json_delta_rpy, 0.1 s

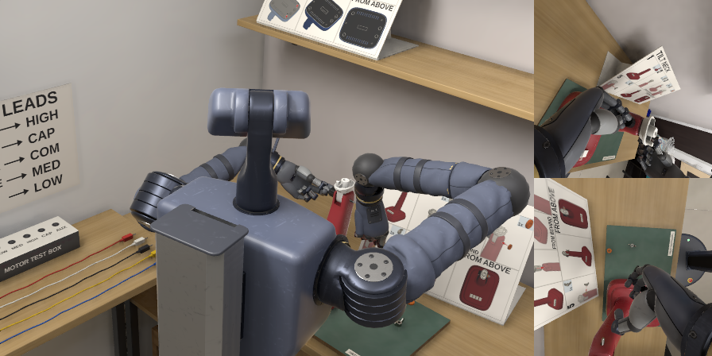R 536 -24 226, 64 45 -63, -34 -57 -75, 30, tips 16 15 109, 16 77 110, 6 44 75, -10 40 66, -21 39 60. L 597 129 246, -19 -98 0, -69 13 71, 0, tips 15 -55 120, 23 -50 124, 5 -41 119, -10 -43 56, -22 -42 51. Base. Camera -828 -550 1110, 75 46 -47, 54 -84 5

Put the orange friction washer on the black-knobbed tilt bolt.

{"right": {"position": {"x": 3.4, "y": -10.7, "z": -6.5}, "rotation": {"roll": -2.7, "pitch": 1.8, "yaw": 2.0}, "grip": 0.28, "thumb": {"thumb_x": -0.1, "thumb_y": -0.6, "thumb_z": -2.6}, "index": {"index_x": -0.1, "index_y": -0.3, "index_z": -2.7}, "middle": {"middle_x": 0.0, "middle_y": 0.0, "middle_z": 1.0}, "ring": {"ring_x": 0.9, "ring_y": 0.0, "ring_z": 1.0}}, "left": {"position": {"x": -0.9, "y": -0.8, "z": -0.7}}}
